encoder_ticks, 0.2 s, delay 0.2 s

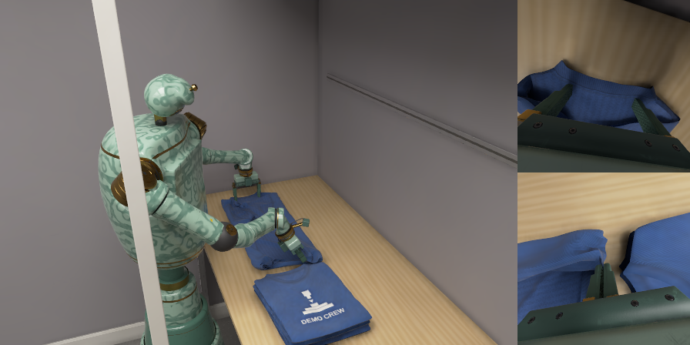R joints 50 -11 -82 57 42 -73 67, 472 135 45, 43 18 -88, 48 -87 6, 3. L joints -29 43 38 72 81 -90 105, 137 665 15, 0 -1 -100, 87 50 0, 107. Torso joints 426. Base. Camera 653 -1358 1072, -20 89 -41, 98 20 -4
2611,1924,1116,2696,2529,1220,2809,3,1722,2537,2480,2866,2968,1024,3241,107,426,0,0,2048

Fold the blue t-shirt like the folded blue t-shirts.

2611,1931,1119,2712,2532,1208,2813,5,1735,2548,2484,2814,2968,1039,3196,107,426,0,0,2048
